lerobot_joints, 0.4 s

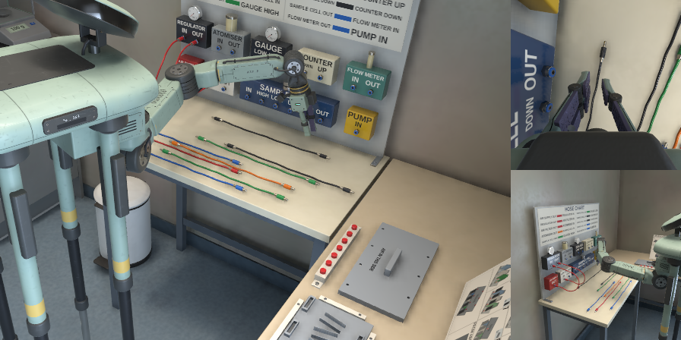R joints -32 99 80 77 -96 -84 18, 868 -122 95, 23 -21 -95, -89 -44 -12, 20. Torso joints 615. Base. Camera -470 -1131 984, 62 57 -54, 71 -70 8
{"j1.pos": -32.4, "j2.pos": 99.3, "j3.pos": 79.6, "j4.pos": 77.2, "j5.pos": -95.8, "j6.pos": -83.8, "j7.pos": 18.4, "grip.pos": 16, "t1.pos": 615.3, "forward.pos": 0.0, "left.pos": 0.0, "turn_left.pos": 0.0}

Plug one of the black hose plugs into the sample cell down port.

{"j1.pos": -25.5, "j2.pos": 96.8, "j3.pos": 80.4, "j4.pos": 71.9, "j5.pos": -94.4, "j6.pos": -82.3, "j7.pos": 27.5, "grip.pos": 16, "t1.pos": 614.7, "forward.pos": 0.2, "left.pos": 0.0, "turn_left.pos": 0.0}
